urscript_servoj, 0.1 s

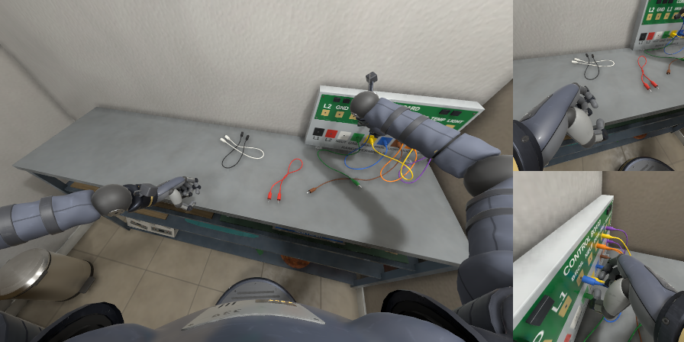R joints 75 49 -78 80 32 -94 145, 666 -460 171, 56 -14 -82, -25 -97 0, 10, tips 17 30 106, 18 65 108, 6 44 75, -10 40 66, -21 39 59. L joints 74 79 -105 128 51 -20 69, 411 182 90, -10 -57 -82, -98 18 0, 13, tips 17 -27 107, 17 -67 107, 7 -44 74, -10 -40 66, -22 -39 60. Torso joints 751. Base. Head -2 52. Camera 125 -3 595, 62 -2 -79, -3 -100 0
servoj([1.3065, 0.8627, -1.3672, 1.3905, 0.5523, -1.6376, 2.5345]) # right
rq_move(230) # right
set_thumb([0.017, 0.030, 0.106]) # right
set_index([0.018, 0.065, 0.108]) # right
set_middle([0.006, 0.044, 0.075]) # right
set_ring([-0.010, 0.040, 0.066]) # right
set_little([-0.021, 0.039, 0.059]) # right
servoj([1.2885, 1.3702, -1.8318, 2.2385, 0.8981, -0.3520, 1.2010]) # left
rq_move(220) # left
set_thumb([0.017, -0.027, 0.107]) # left
set_index([0.017, -0.067, 0.107]) # left
set_middle([0.007, -0.044, 0.074]) # left
set_ring([-0.010, -0.040, 0.066]) # left
set_little([-0.022, -0.039, 0.060]) # left
set_torso([0.751])
set_base([0.000, 0.000, 0.0000])
set_head([-0.0334, 0.9034])

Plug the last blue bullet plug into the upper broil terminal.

servoj([1.3055, 0.8640, -1.3666, 1.3936, 0.5503, -1.6370, 2.5381]) # right
rq_move(242) # right
set_thumb([0.017, 0.035, 0.106]) # right
set_index([0.018, 0.060, 0.108]) # right
set_middle([0.006, 0.044, 0.074]) # right
set_little([-0.022, 0.040, 0.059]) # right
rq_move(219) # left
set_index([0.018, -0.067, 0.107]) # left
set_little([-0.021, -0.039, 0.059]) # left
set_base([0.000, 0.000, 0.0002])
